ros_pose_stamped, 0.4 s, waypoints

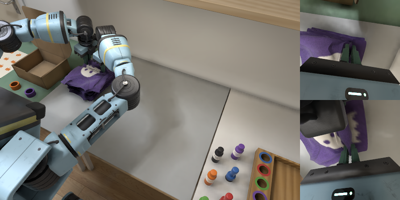R 607 -70 94, 2 23 -97, 99 -11 0, 9. L 618 43 93, 4 22 -98, 99 -12 1, 8. Base. Camera -9 -615 743, 61 29 -74, 44 -90 2
right_pose: {position: {x: 0.6070, y: -0.0699, z: 0.0936}, orientation: {x: -0.739, y: -0.664, z: -0.085, w: 0.077}}
right_gripper: {position: 0.0090}
left_pose: {position: {x: 0.6183, y: 0.0433, z: 0.0931}, orientation: {x: -0.743, y: -0.660, z: -0.085, w: 0.069}}
left_gripper: {position: 0.0078}
base: {forward: 0.0000, left: 0.0000, turn_left: 0.000}

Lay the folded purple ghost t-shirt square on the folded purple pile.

right_pose: {position: {x: 0.6091, y: -0.0706, z: 0.0908}, orientation: {x: -0.741, y: -0.662, z: -0.084, w: 0.073}}
right_gripper: {position: 0.0041}
left_pose: {position: {x: 0.6206, y: 0.0437, z: 0.0936}, orientation: {x: -0.745, y: -0.658, z: -0.085, w: 0.069}}
left_gripper: {position: 0.0000}
base: {forward: 0.0001, left: 0.0000, turn_left: 0.000}
